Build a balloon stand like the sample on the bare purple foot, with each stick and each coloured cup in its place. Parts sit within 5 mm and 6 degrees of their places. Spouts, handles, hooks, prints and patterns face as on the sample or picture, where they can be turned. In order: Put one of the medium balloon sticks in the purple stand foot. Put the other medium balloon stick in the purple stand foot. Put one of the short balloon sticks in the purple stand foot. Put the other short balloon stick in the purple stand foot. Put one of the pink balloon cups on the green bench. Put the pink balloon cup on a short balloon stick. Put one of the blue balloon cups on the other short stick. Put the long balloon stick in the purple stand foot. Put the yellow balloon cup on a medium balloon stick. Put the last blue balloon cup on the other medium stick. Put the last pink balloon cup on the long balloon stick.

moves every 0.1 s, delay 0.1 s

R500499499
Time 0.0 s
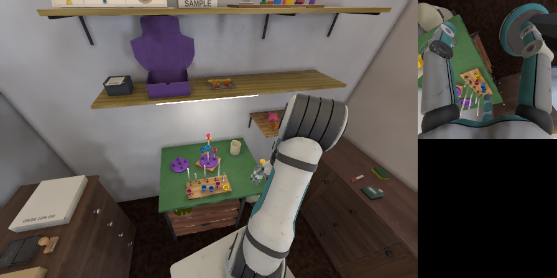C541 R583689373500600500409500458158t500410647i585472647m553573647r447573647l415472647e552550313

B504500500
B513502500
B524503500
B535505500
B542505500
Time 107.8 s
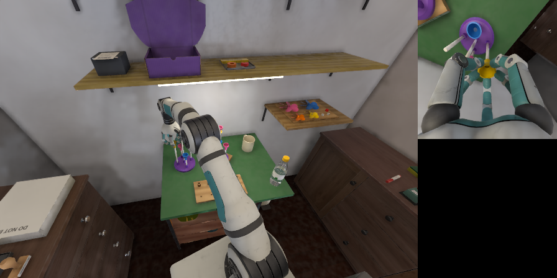C541 R449665426500600500402500519031t500476646i521493645m513518645r485519646l477492646e497579338

R501504499
R502504498
R502504498
R501504499
R501505499
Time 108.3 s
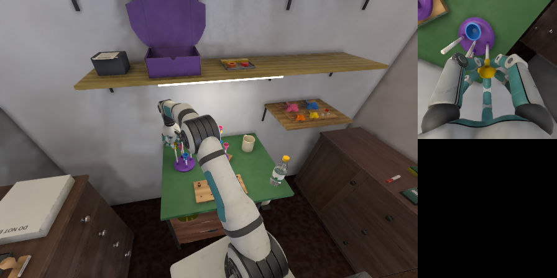C541 R449668425500600500402500519031t500476646i521493645m513518645r485519646l477492646e497579339

R502504499
R502502499
Ri491503495m495490494r505489494l512505494
Rt499509496i489504495m494488493r506487493l513505493
Rt499510495i487504493m493487492r507486492l515506492
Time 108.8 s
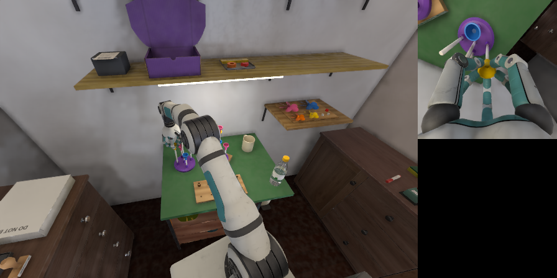C541 R449669425500600501402500519030t500476646i521492645m513518645r486519646l477492646e496579339

Rt499511494r507486492l516506491
Rt500506498i493503497m496493497r504493497l508503497
Rt500500501i500501500m500500501r500500501l500500501
Rt500499500i501500500m500501500r499501500l499500500
Ri501500500m501501500
Rt500499499r499500499l499500499
Rt500499500i501500500m501501500r499500500
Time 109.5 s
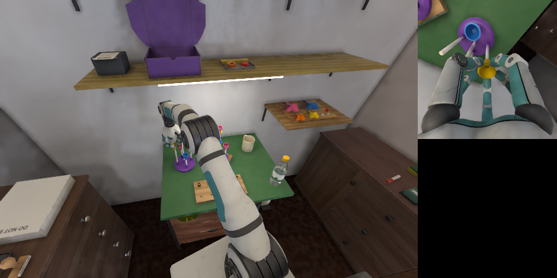C541 R449669425500600501402500519033t500475646i522492646m514519645r485520646l476492646e496579339

Rt500495500i505498500m503504500r497504500l495498500
Rt500493500i508498500m504505500r496505500l494498500
Ri507499501m504505501
R501499499t500497501r499503501
R501496499t500500501i502500501l499500501
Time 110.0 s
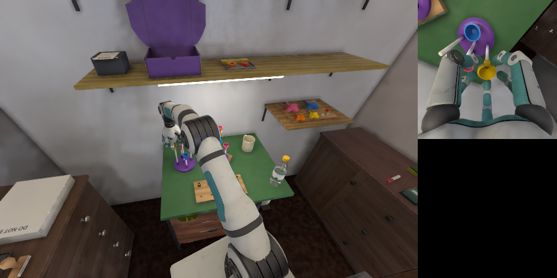C541 R449670425500600500402500519045t500468646i528490646m517524646r481525646l471490646e496579339

R501492499
R501488499
R501486499
R498485495
R494486488
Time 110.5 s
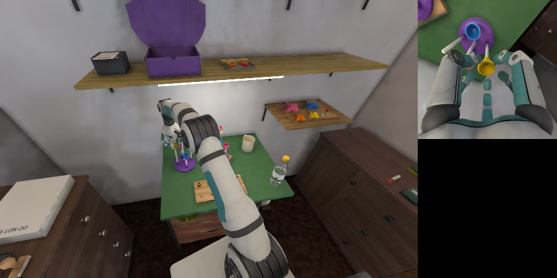C541 R448666425500600500402500519047t500468647i530490647m518525646r481526647l469490647e497578338

R494488479
R499489471500499500500
R509492466499498500500
R521496463499498500500
R530501463500498500500
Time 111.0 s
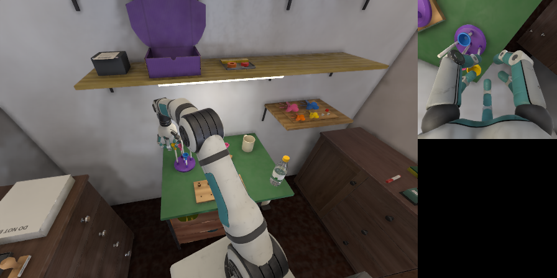C541 R448660413500600500402500518047t500468647i530490647m518525646r481526647l470490647e499567329

R536504465500497500500
R540507467499497500500
R542509470499497500500
R543511472500497500500
R544512473500497500500
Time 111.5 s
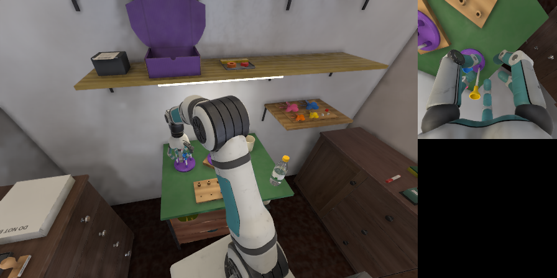C541 R467663394500600500401500513047t500468647i530490647m518525646r481526647l470490647e510552316

R544513474500497499500
R544514476500497499500
R544515478499497500500
R545517480499497500500
R545520482500497499500
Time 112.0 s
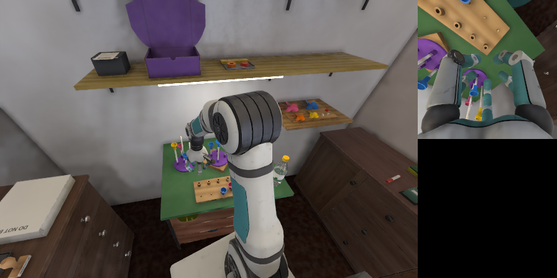C541 R490671381499600500400499507047t500468647i530490647m518525646r481526647l470490647e520546306

R544522484500497499500
R543525486500497500500
R541528488500497500500
R536530491
R529530493500498499500
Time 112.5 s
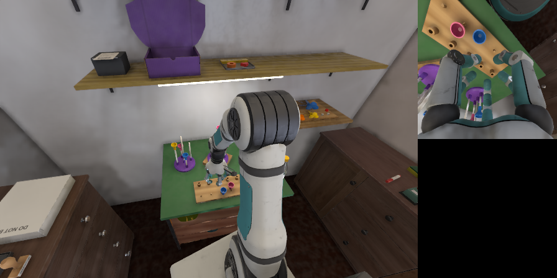C541 R513685373499600500400499501047t500468647i530490647m518525646r481526647l470490647e526545308

R521528496
R513524497
R507519498
R503512499
R501506500
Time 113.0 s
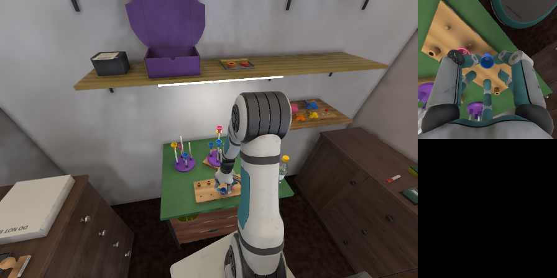C541 R524700371500600500400500499047t500468647i530490647m518525646r481526647l470490647e528550318

hold
hold
hold
R500503499
R500507499
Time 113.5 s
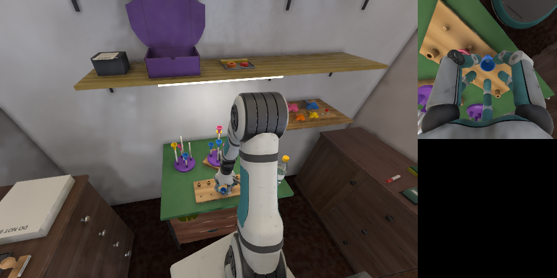C541 R524701371500600500400500500047t500468647i530490647m518525646r481526647l470490647e528551319

R501511499
R501513499
R501510499
R501506499
hold
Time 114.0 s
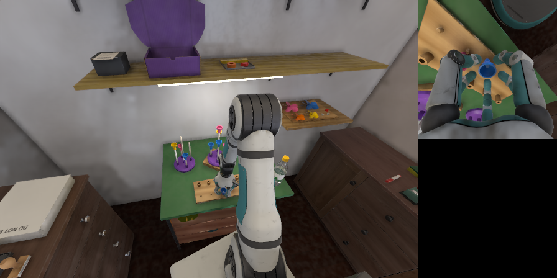C541 R524707371500600500400500500047t500468647i530490647m518525646r481526647l470490647e528554324

R500500500
R500499500
hold
Rt500502500i498500500m499499500r501498500l502501500
Rt500506500i495501500m497496500r503496500l505502500
Rr503496500l505502500
Rt500506500i495502500m497496500r503495500l506502500
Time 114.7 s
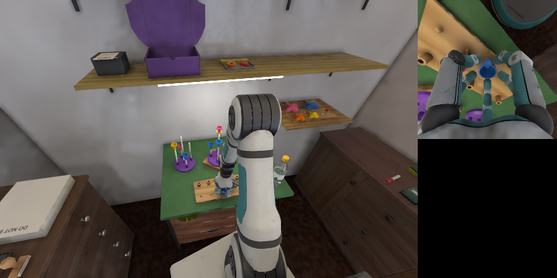C541 R524708371500600500400500500044t500470647i529490647m518524646r482525647l471491647e528555325

Rt500504500i495502500m497496500r503495500l505502500
Rt500503498i496502498m498497498r503496498l505501498
R501498499t500507497i491503496m494492496r506492495l510503495
R501494499t500511495i485505493m491488493r510487492l515505492
R501489499t500512495i484505492m491487493r510487492l515505492
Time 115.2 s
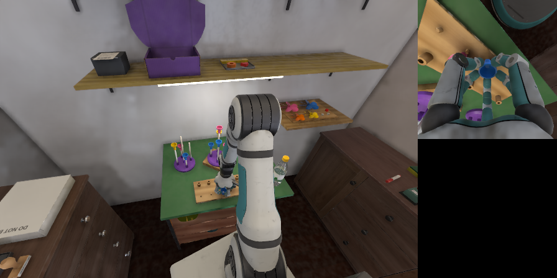C541 R524708371500600500400500500032t500476646i523492646m514520646r485520646l478493646e528554324

R500483499t500511494m490487492r510487492
R500480499i485506492
R497482502
R494484506500501500500
R488481514500504500500
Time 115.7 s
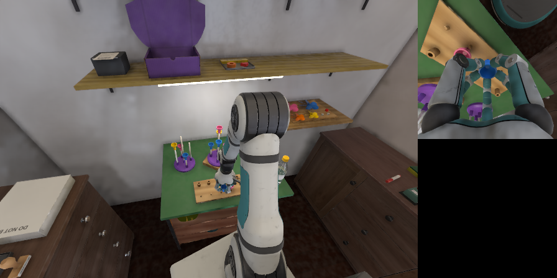C541 R523699372500600500400500500030t500478645i522492646m514519646r486519646l479494645e528550318

R482477521500507500500
R476473527500511500500
R474470531500514500500
R474469534500515501500m490486492r511487492l515503493
R476471536500516501500
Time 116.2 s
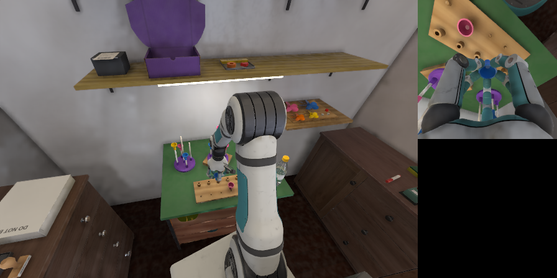C541 R512686384501600500401501516030t500478645i522492646m514519646r486519646l479494645e525549315

R477472538500517500500
R478473540500518500500
R479474541500518501500
R479476542501516501500
R479478542501515500500
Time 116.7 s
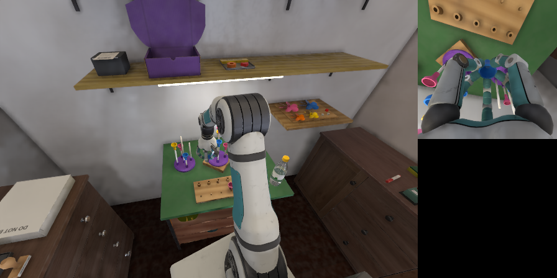C541 R499671405500600499412501547030t500478645i522492646m514519646r486518646l479493646e520554322

R477480542500513500500
R473482541500510501500
R470486538501507501500t500511495i485507491m490486491r511488492
R469491532501504500500
R469495525
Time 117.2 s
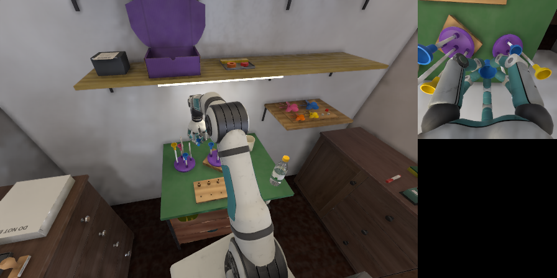C541 R485661428500600499424500565030t500478645i522492646m514519646r486518646l479493646e513567336

R472499518
R478502511
R485503506
R493504503
R498504501
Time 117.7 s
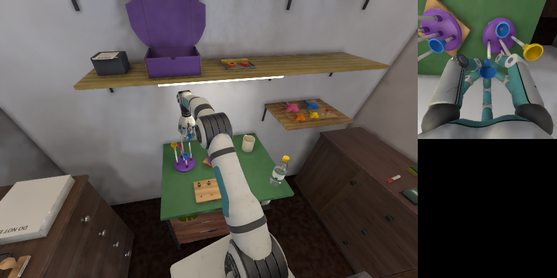C541 R471661437501600499425501566030t500478646i521492645m514519645r486518646l479493646e506580344

R500503500
hold
hold
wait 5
R501500498
R502501496i486508492r511489492l515502492
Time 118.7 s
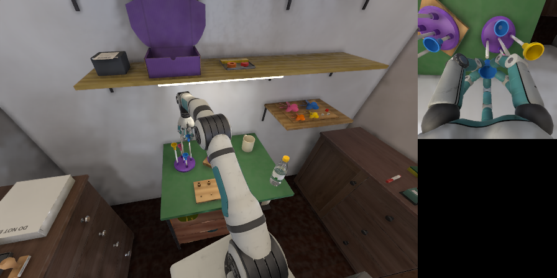C541 R470663438500600500425500566030t500478646i521492645m514519645r486518646l479493646e506581344

R502501495
R503502495
R502503496
R502504497
R501504498
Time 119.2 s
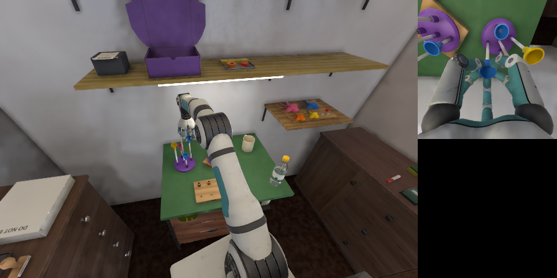C541 R471665436500600500425500566030t500478646i522493645m514519645r486519646l479493645e506579343

R501504499
R501505499
R502505499
R502504499
R501504499
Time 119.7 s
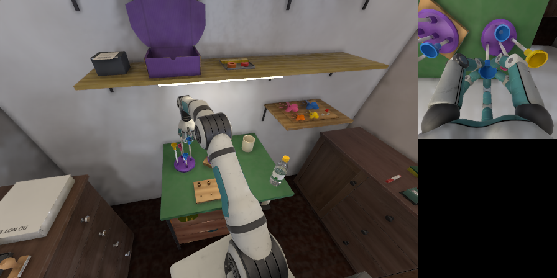C541 R471668436500600500425500566030t500478646i522493645m514519645r486519646l479493645e506579343

R501504499
R501504499
R501503499
hold
hold
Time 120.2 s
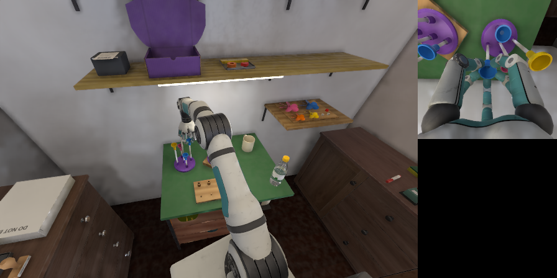C541 R471670436500600500425500566030t500478646i522493645m514519645r486518646l479493645e506580344

R501499500i486507492r512489492l514503493
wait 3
Rt500510495i487506493m491487492r511490493l513503494
Rt500504498i494503497m496494497r505496497l506501498
Rt500499500i500501500m500500501r500500501l500499500
Ri501500500m500501500r499500500
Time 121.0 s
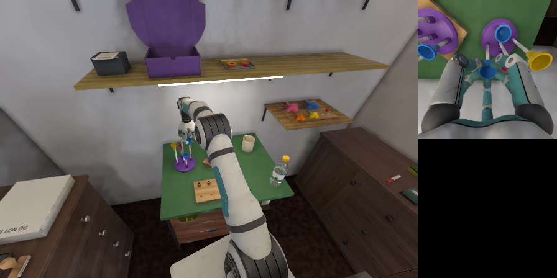C541 R471670436500600500425500566030t500478646i522492646m514519645r486519646l479493646e506580344

Rt500499500r500500499l499500500
Ri500500499m500500499r500500499
Rt500498499i501500499m501501499r500501499l498499499
Rt500494500i506499500m504505500r497505500l494498500
Rt500492501i508498501m505506501r496507501l492497500
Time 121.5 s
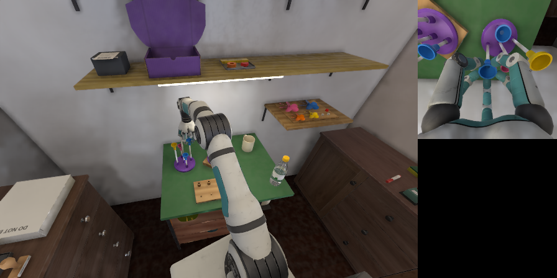C541 R471670436500600500425500566035t500475646i524492645m515521646r484520646l477493646e506580344

R501499499t500494501m504505501r497506501l494498501
Ri503499501m501502501r499502501
R501495499
R501491499
R502488499
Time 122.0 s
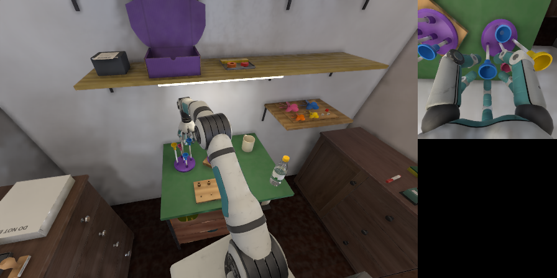C541 R471669436500600500425500566048t500468646i531490647m519526647r481526647l470490646e506580344

R503487499
R510487499500499500500
R520487498500498500500
R530489491500497500500
R537492481500496500500
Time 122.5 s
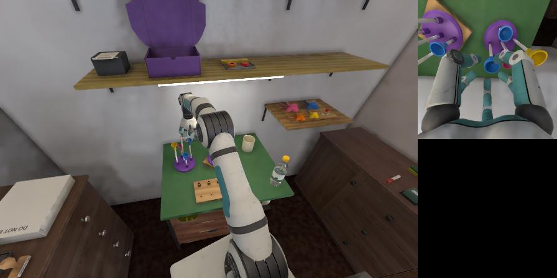C541 R475663435500600500424500565048t500468646i531490647m518526647r481526647l470490646e508576342

R537497470500494500500
R534502461500493500500
R530507456500492500500
R528510454500491500500
R528513454499491500500
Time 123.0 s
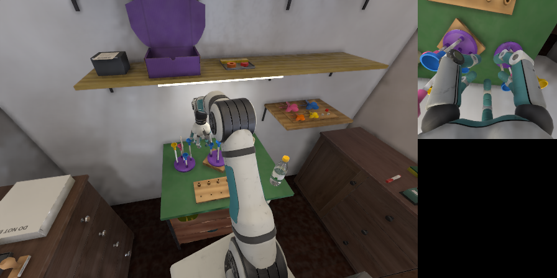C541 R493663419500600501417499556048t500468646i531490647m518526647r481526647l470490646e518559328

R528515456499491500500
R529518458499491499500
R531520460500491499500
R534523464500492500500
R536525469499493500500
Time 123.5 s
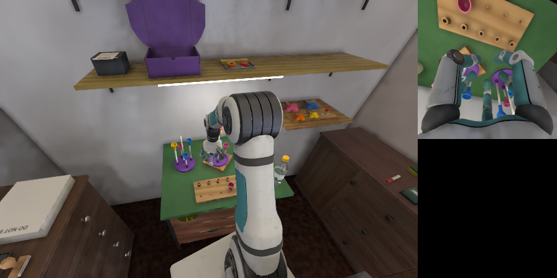C541 R509672396500600501408500540048t500468646i531490647m518526647r481526647l470490646e524549315

R537528474499494500500
R538531478500495500500
R535532482500496499500
R529531487
R522528491
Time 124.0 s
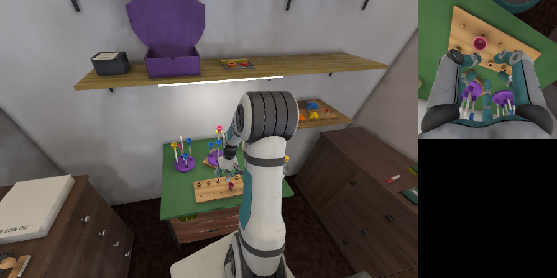C541 R528689382500600500405500530048t500468646i531490647m518526647r481526647l470490646e531549316

R515524494
R508518497
R503512498
R501505499
hold
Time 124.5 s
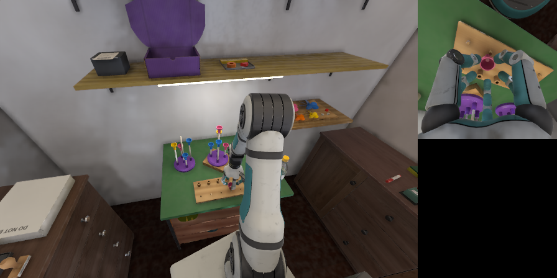C541 R535701380500600500404500530048t500468646i531490647m518526647r481526647l470490646e534553323

hold
R500503499
R500508499
R501513500
R501516500
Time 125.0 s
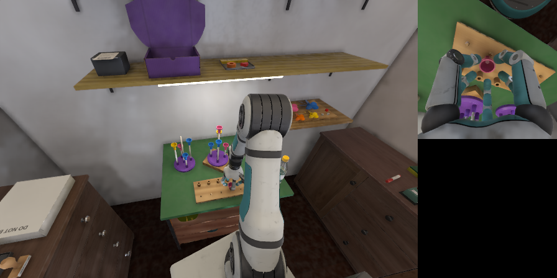C541 R535703379500600500405500530048t500468646i531490647m518526647r481526647l470490646e534555325

R501516499
R500513499
R500509499
R500505499
R501502499
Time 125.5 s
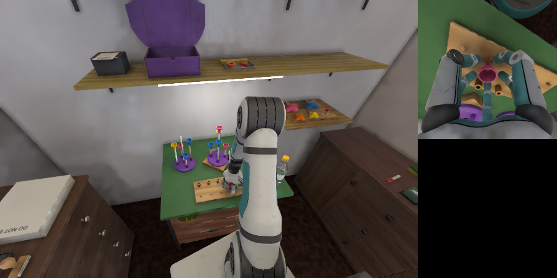C541 R535711380500600500405500530048t500468646i531490647m518526647r481526647l470490646e534559330

hold
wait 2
Rt500503500i497501500m498497500r502497500l503501500
Rt500507500i493502500m496494500r504494500l506502500
Rt500510500i490503500m494491500r506491500l509503500
Rt500511500i489504500m493490500r507490500l511503500
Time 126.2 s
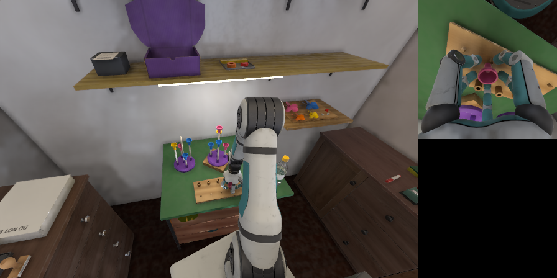C541 R535712380500600500405500530043t500471646i529491647m517524647r483524647l472491647e534559331

Rt500511500i488504500m493490500r507490500l512504500
Rt500502499i496501498m498497498r503497498l503501498
Rt500505498i491503496m495493496r506493496l508503496
Rt500502500i498501500m498497500r502498500l502501500
Ri498501501r501498501
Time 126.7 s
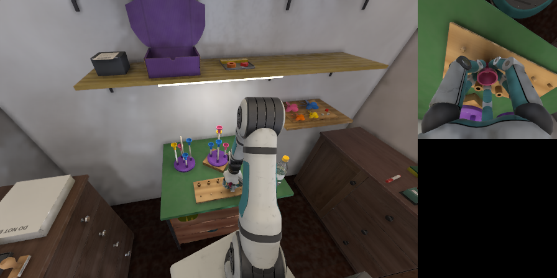C541 R535712380500600500405500530018t500482646i516495645m510513645r491513646l483495645e534559331

Rt500498501i502499501m501502501r499501501l497499501
Rt500501499i497501498m498497497r502497497l502500498
Rt500505496i493502495m496494494r505493494l507502495
Rt500509496i488504494m493490494r507490494l512504494
Rm494492495l510503495
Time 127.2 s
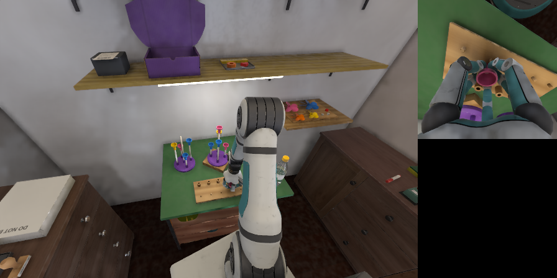C541 R535712380500600500405500530012t500484646i514496645m508511645r492511645l485495645e534559331

R500497499i490503495l509503496
R500492499
R500486499
R500481499
R499480501
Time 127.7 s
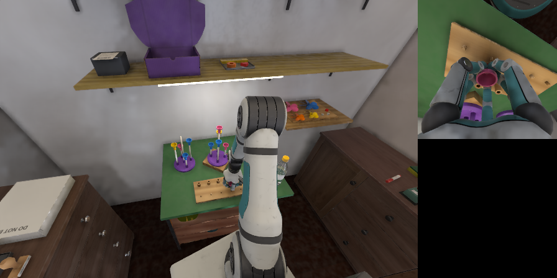C541 R535708379500600500405500530011t500485646i513496645m507510645r493510645l486496645e534557329

R496483502
R490483506
R482479510501500501500
R475473513502500501500
R470468516
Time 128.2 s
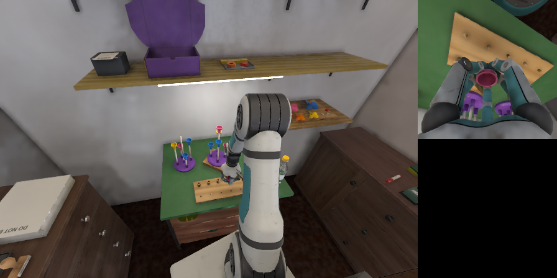C541 R531698382500600501405500530011t500485646i513496645m507510645r493510645l486496645e531553322

R466466518502500500500
R465466519502500501500
R466466518503500501500
R467465519503500501500
R466466519503500501500
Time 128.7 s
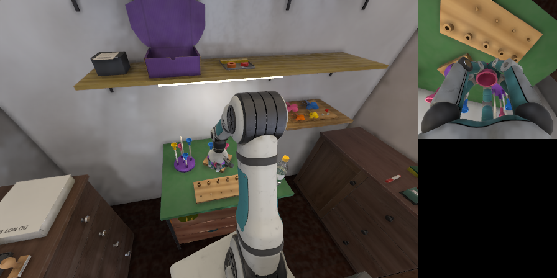C541 R512680392500600505405498530011t500485646i513496645m507510645r493510645l486496645e525549315

R465467520503500501500
R465468520503500501500m496493496r507491494l510502495
R465470521503500501500
R464472522503500501500
R463474524503500501500
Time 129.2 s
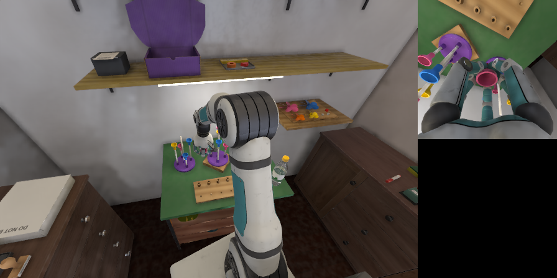C541 R493662404499599510405496530011t500485646i513496645m507510645r493510645l486496645e520549314

R463478527503500501500
R462482529
R464487529502500501500
R467491528503500501500
R472495525
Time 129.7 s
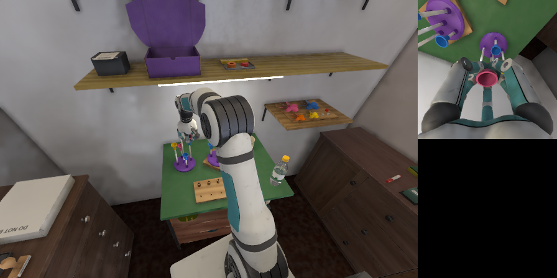C541 R472652419498599514405494530011t500485646i513496645m507510645r493510645l486496645e512556322

R478498521
R484499516501500501500
R489499511
R493499507501500501500
R497500504
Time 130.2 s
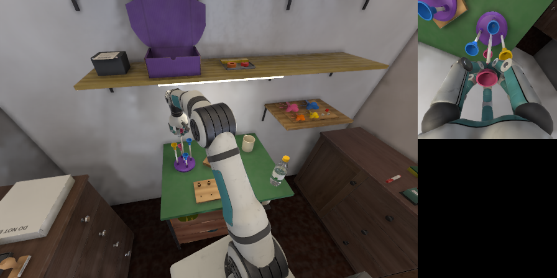C541 R460650430497599516405493529011t500485646i513496645m507510645r493510645l486496645e505565330

R499500502
hold
hold
hold
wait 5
R502500498
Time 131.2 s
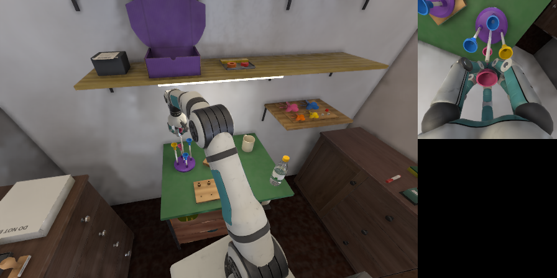C541 R458651431497599517405492529011t500485646i513496645m507510645r493510645l486496645e504566331

R503501497
R503501497
R503502498
R503502498
R503502498499500500500
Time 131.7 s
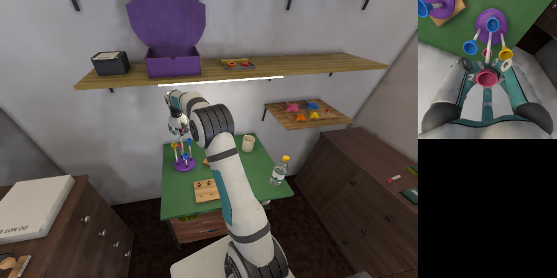C541 R459652431497599517405492529011t500485646i513496645m507510645r493510645l486496645e505566331

R502501499497500500500
R502502500495500500500
R501503501495500500500
R501503501495500500500
R502503501494500499500
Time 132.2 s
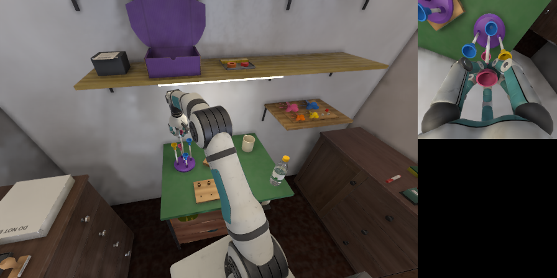C541 R459654430497599510405494530011t500485646i513496645m507510645r493510645l486496645e504569334

R502503501494500499500
R501503501496500500500
R501502500497500500500
R501502499
R501503500i491503495m496494496r507491493l510503494
